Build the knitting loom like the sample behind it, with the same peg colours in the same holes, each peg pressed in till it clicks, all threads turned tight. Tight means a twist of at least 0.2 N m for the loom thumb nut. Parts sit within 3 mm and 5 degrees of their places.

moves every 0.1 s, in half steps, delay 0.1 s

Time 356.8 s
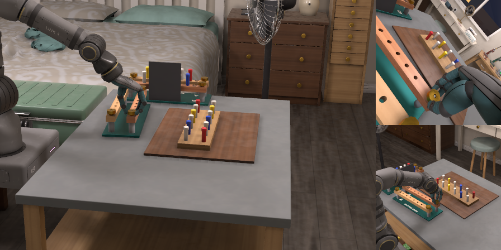C520 R461647679499600501600501506018t510525604i519556605m503555605e363570675

R501500498502472501500t507514496i498490497m500494497
hold
hold
hold
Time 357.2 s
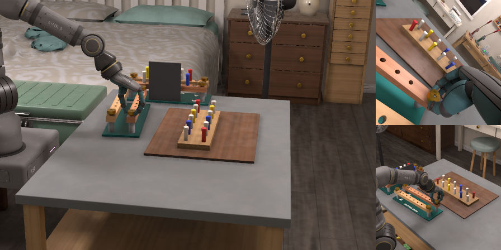C520 R461647679499600501600501491018t510525604i518556605m503555605e362570678

hold
R501498498498492499500t502508498i500495498m500498499
R504498497498484499500t499500500i501500500m500501500
R504498497498470499500t499499500i500501500
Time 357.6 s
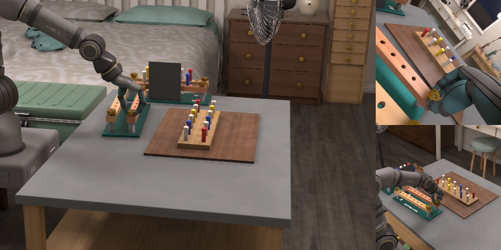C520 R461647679499600501600500505018t513525604i517556605m503554604e363570675

R503498499500456500500t499498500i500501500m500502500
R503498499501446498500t499498500i499502500m500503500
R501498498501442498500i500503500m500503500
R501498498501448498500t500498500i500502500
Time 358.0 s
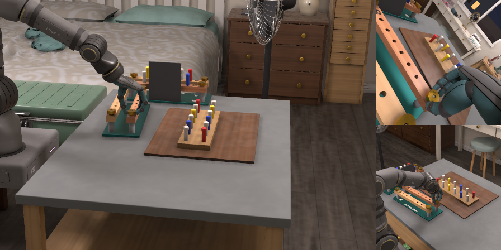C520 R461647679499600500597500526022t513522604i518558605m503556604e365569672

R501500498500456500500i500501500m500502500
R501500498500472500500t500498500
Rm501501501
Rm501501501
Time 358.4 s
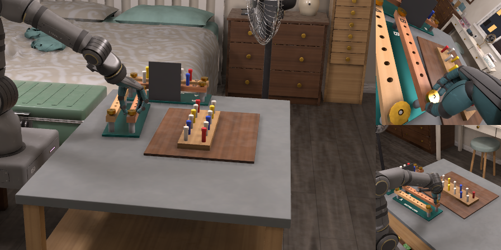C520 R461646679500600500586500550026t512520604i517560605m503558604e368569670

hold
hold
R500502500500506500500t501503500i500498500m500497500
R500504500500514500500t501509500i500492500m500491500
R500504500500526500500t500505500i500494500m500496500
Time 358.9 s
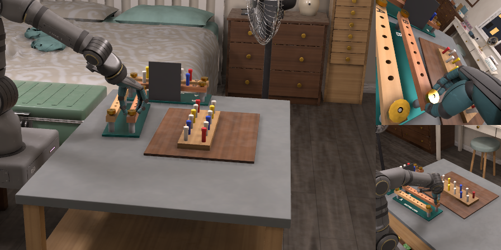C520 R461647679500600500586500552027t512520604i517560605m503559605e369569670

R500502500500536500500t501510498i500494499m500498499
R500502500500542500500t502521492i500487495m500495497
R500502500499546502500t505531485i499480492m500490495
R501500498500546500500t505530486
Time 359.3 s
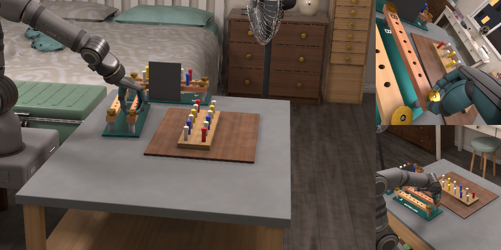C520 R461647679500600500593500536019t512524604i518556605m503555605e366569671

R503500499500546500500t506530486i498478492m501489496
R503498499500546500500t506527488i499480492m501492497
R503500499500546500500t507530487i500478492m501491497
R501500498500546500500t509530486i501479492
